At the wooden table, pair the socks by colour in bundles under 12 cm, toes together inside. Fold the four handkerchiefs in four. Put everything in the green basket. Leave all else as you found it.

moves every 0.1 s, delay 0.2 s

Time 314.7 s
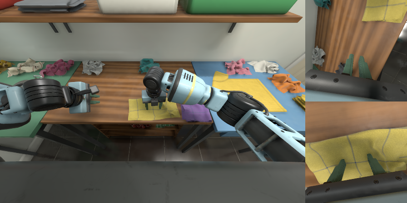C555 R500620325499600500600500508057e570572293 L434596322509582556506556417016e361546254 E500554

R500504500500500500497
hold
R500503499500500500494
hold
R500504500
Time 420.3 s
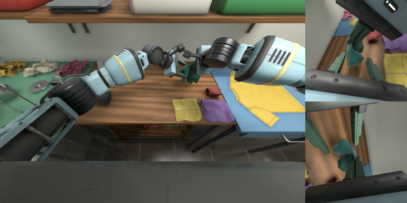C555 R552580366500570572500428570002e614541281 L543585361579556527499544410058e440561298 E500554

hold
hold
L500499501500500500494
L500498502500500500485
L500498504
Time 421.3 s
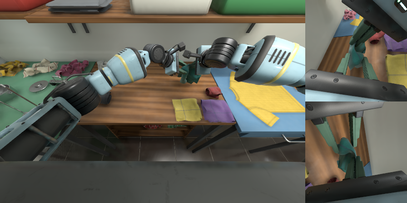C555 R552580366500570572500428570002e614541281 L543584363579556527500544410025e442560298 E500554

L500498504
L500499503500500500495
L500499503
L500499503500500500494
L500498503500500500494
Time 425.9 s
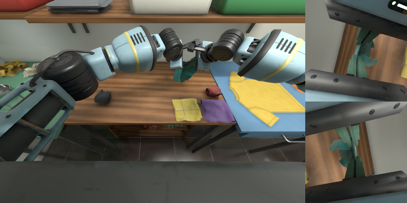C555 R546580371479573565500433575002e613542282 L536580371544570556500562422003e445543300 E500554

R487501513 L486501514502499501500
R490502511501500499500 L488501512502500501500
R492502509 L491501510
R495503507 L494502507
R497503504 L496502505
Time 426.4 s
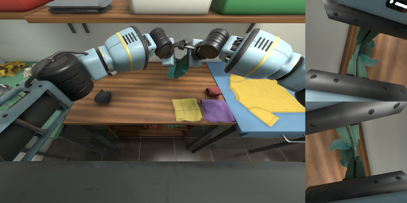C555 R539580378479571567500431573002e605543287 L529580378544568558499565424003e442544300 E500554

R500504502 L498503503
R503508499499500500500 L502508500499499500500
R507513497497500500500e504499498 L506513498497499500500
R510516496495500500500e504501498 L508515497495500500500e511503498
R511517495495500499500e504504497 L509516496495500500500
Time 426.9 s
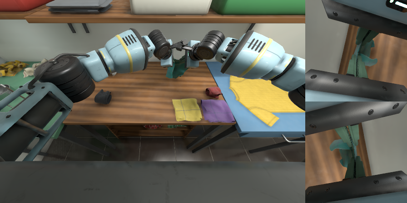C555 R539584379479572566500433574002e605544288 L529584379544570557499564423003e444546300 E500554

R511516495496500499500 L510515495496499500500
R512514494496500500500 L510514495496499500500
R513513494496500500500 L511511494497500500500
R512512493497500499500 L511510494497500500500
R512511493497500499500 L511510494
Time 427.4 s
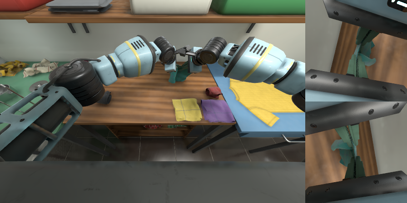C555 R544591377479577560500438579002e607546286 L535591376544574551499557418003e451548299 E500554

R511509494 L510508494498499500500
R509506495498500500500 L507505496
R507504496 L505503497499500500500
hold
hold
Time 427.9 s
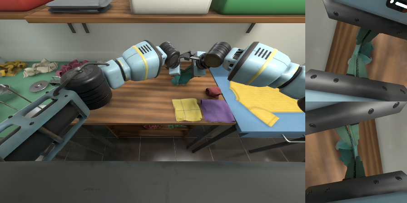C555 R549595374479579558500441581002e611547283 L539595373544576549499555416003e455550297 E500554

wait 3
R501504497 L500503498
R502507495500501499500 L501506496
R502510492501501499500 L502509494501499500500
R502512490 L502511491502499500500
R502514489501500500500 L501513489502500500500
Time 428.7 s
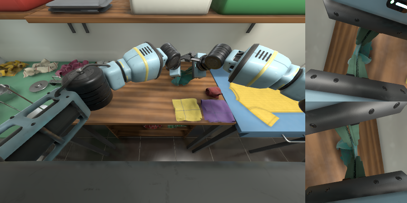C555 R550597372480579558500441581002e612548282 L540597372544576549500555416003e455551297 E500554

R501515488502500500500 L501514489502500499500
R501514488 L501514488502500499500
R501514487502500499500 L500513488502500500500
R500513488 L499512489503500500500
R500511490502500500500 L500510491e494503501
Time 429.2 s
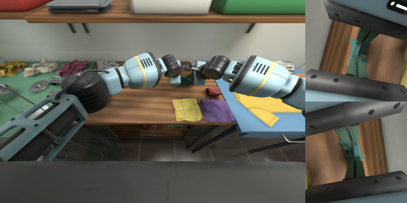C555 R550604366480577561501438579002e616553278 L540604366544573552500558418003e450556297 E500554

R500508492e504501496 L500508493501499500500
R500505495 L500505495501499500500
R500503497
hold
L500500500
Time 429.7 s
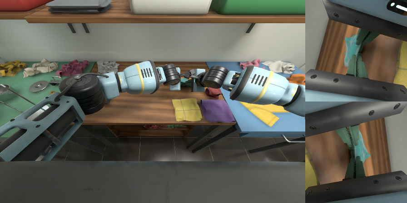C555 R550609362480575563501436577002e617554277 L540609362544572554500560420003e448557298 E500554

hold
R500500500500500500510
R500500500500500500507
hold
hold
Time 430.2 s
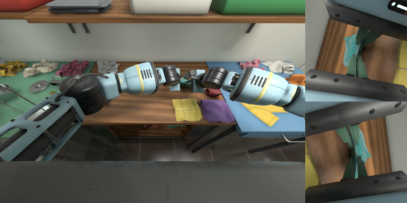C555 R550610362480576563501436577009e617554277 L540609362544572554501560420003e448557298 E500554

hold
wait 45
R501500500500500500516
hold
R502500500500500500523
R505501500499499501500
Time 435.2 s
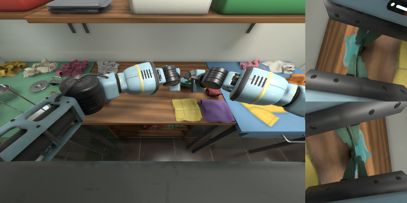C555 R551609362480575563501436577020e617554276 L540609362544572554501560420003e448557298 E500554

R507502500497498502508
R509503500496497503500
R510504501496496504503
R510504501
R509505501499499502500
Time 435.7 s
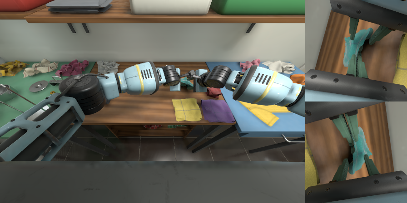C555 R554610362475577558500440580047e620553275 L540609362544572554501560420003e448557298 E500554

R507506500
R506506500
R504505500
R503504500
hold
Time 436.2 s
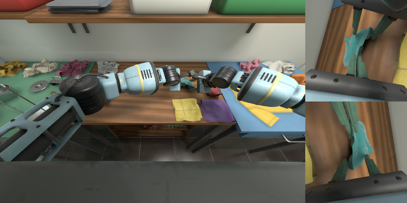C555 R558613362472578557500441581046e621554273 L540609362544572554501560420003e448557298 E500554

hold
R500500500
hold
R500501500499500499496
R499503500496501498500
R498504500493502497496
R497505499491503496500
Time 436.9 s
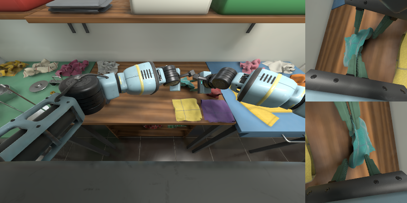C555 R559614362473579556500442582042e620554274 L540609362544572554501560420003e448557298 E500554

R498506498491503496500
hold
R500501500498500499500
R500500500
R499500500500500500491
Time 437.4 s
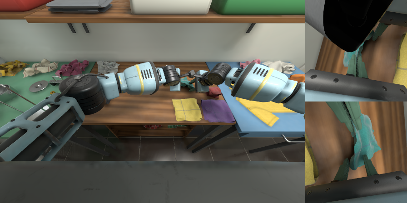C555 R558617362479586546500453588038e616553278 L540609362544572554501560420003e448557297 E500554

hold
hold
hold
R501500500500500500492
hold
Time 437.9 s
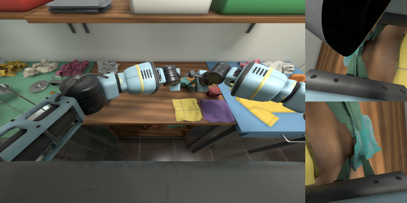C555 R557617362480586546500453588029e616553278 L540609362544572554501560420003e448557298 E500554

R500500500
hold
R500500500500500500492
R500500500
hold
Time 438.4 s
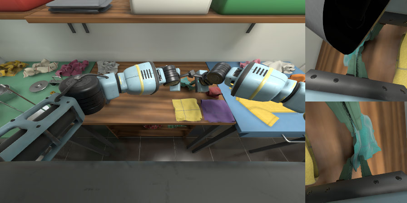C555 R558617362480586546500453588013e616553278 L540609362544572554501560420003e448557298 E500554

hold
R500500500500500500493
R500500500500500500493
R500500500500500500495
hold
hold
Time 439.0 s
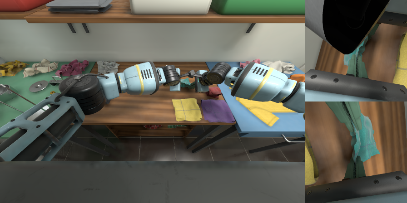C555 R558617362480586546500453588003e616553278 L540609362544572554501560420003e448557298 E500554

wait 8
R501496500501501498500 L500499500499500500500
R502491501502502496500 L500497500498500501500
R503487501503504495500 L500495501497500502500
R503484501503504493500 L500493501496499502500
R503480500503504493500e499488503 L501491500496499501500
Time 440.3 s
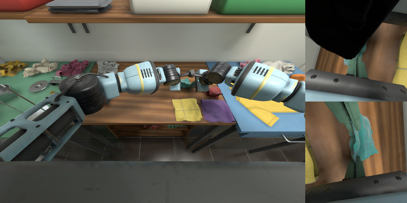C555 R558614362484586548500451587003e616552278 L541608362543573553500558419003e449556298 E500554

R503479500503504494500e500488502 L501489499497500501500
R503479499502503496500e501489501 L500488499498500501500
R502480499 L500486499
R502480498500500499500 L501483499499500500500
R501479496 L501482498
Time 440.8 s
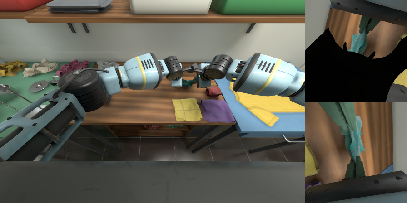C555 R560603362496585553501447585003e616546279 L541603361541577549499554416003e450552298 E500554

R501479495 L500480495
R501479495 L500478494
R501480494 L500479494
R501480495 L500479495
R501480495 L500479495
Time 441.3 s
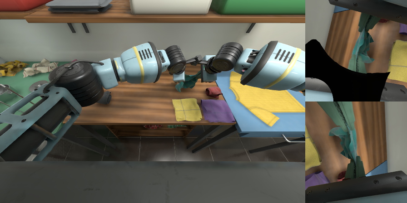C555 R560592359497585553500447585003e619541277 L541592359541577548499553415003e448547299 E500554

R501480495 L500480496e498486501
R502482496 L500482496
R501485497e502491498 L500485496
R501488498e502492498 L500489498
R501492498 L500492499
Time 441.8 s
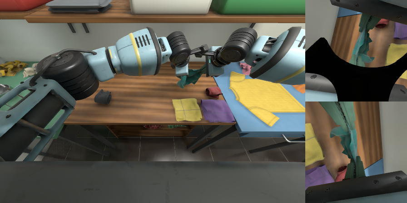C555 R561581357496585553500447585003e620537276 L541581357541577548499553415003e447540300 E500554

R501496499 L500495499
hold
R500500500 L499501500500499500500
hold
hold
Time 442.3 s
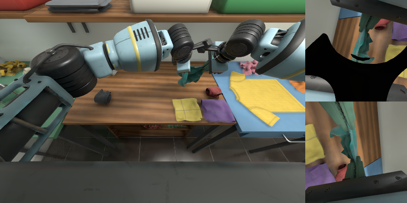C555 R561578356496585553500447585003e620535275 L541577356541577548499553415003e447539300 E500554

L500500500
hold
hold
hold
R500500494498501500500 L500500494498500500500
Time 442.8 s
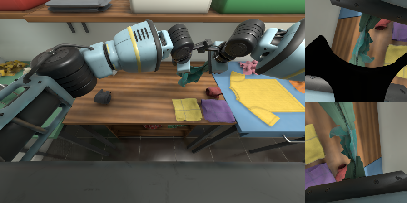C555 R561578356496585553500447585003e620535275 L541577356541577548500553415003e447539300 E500554

R500501487495501500500 L500501488495500500500
R500501481493500500500 L500502481493500500500
R499501477492500500500 L501503476491500500500
R499501475491500500500 L501502476490500500500
R499502477491500500500 L501502478491500501500e501497500
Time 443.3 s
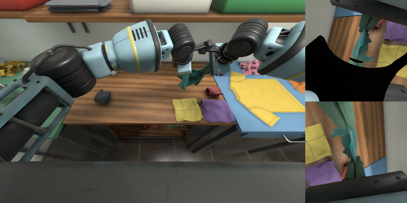C555 R561578348497589545500455589003e621534274 L541578348541582541500545410003e446540300 E500554

R499502483493500500500 L501502482493500501500e501497500
R499501488495500500500 L502501487495500500500e501499500
R500501493 L501501494
R500500498 L500500498
hold
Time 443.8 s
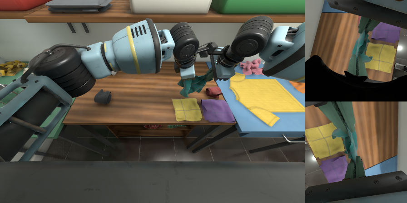C555 R561579340497594535500465594003e622534273 L542579340540586531500534406003e446539300 E500554

hold
hold
hold
hold
hold
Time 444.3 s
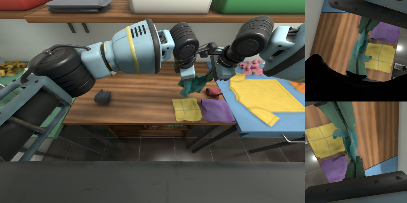C555 R561579340497594534500466594003e622534273 L542579340540586531500534406003e446539300 E500554

hold
hold
hold
R500500499 B501500500
R500500498 L500500498 B502500500
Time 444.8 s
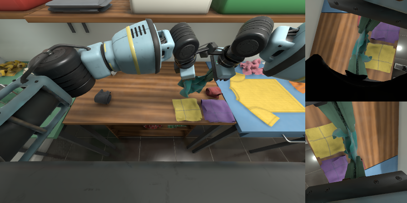C555 R561579340497594535500465594003e622534273 L542579340540586531500534406003e446539300 E500554

R500500497 L500500497 B503500500
R500500495 L500500495 B505500500
R500500493 L500500493 B507500500
R500500492 L500500492 B509500500
R500500490 L501501491 B510500500
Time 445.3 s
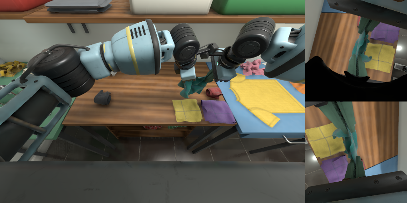C555 R561579337497594535500465594003e623534272 L542579337540586531500534406003e445539300 E500554

R500500489 L501501489 B511500500
R500500488 L500500487 B513500501
R501500487 L500500487 B514500501
R500501486e505496493 L500500487 B514500500
R500500485 L500500485 B515500500
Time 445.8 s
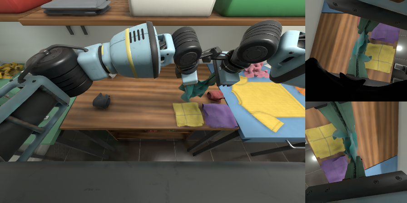C555 R561579331497594535500465594003e626534269 L542579331541586531500534406003e444539300 E500554

R500499484 L500500484 B516500500
R500501484 L500502484 B516500500
R500500485 L501501485 B516500500
R500500484 L501500485 B516500500
R500500484 L501500484 B516500500
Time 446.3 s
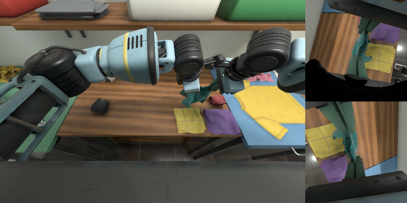C555 R561580323497594535500465594003e629534265 L542580323541586531500534406003e443540300 E500554

R500500486499501500500 L500500485 B515500501
R501500487 L500500486 B514500501
R500500487 L500500487 B513500500
R500500487 L501500488 B512500500
R500500489 L501500489 B511500500
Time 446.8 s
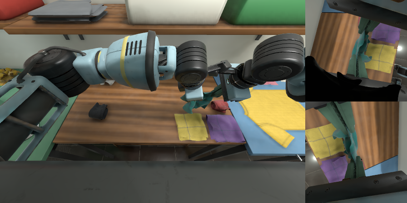C555 R561580315497594534501466594003e631535262 L542580315541586531500534406003e443540300 E500554

R500500491 L500500490e501496500 B510500500
R500499492 L500500492 B508500500
R500499493 L500499494 B506500500
R500500495 L500499495 B505500500
R500500497 L500500497
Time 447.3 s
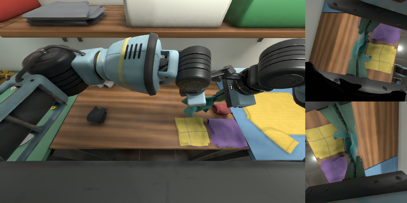C555 R561580310497594534501466594003e632535260 L542580310540586531500534406003e443539300 E500554

L500500499 B501500500
hold
hold
hold
hold
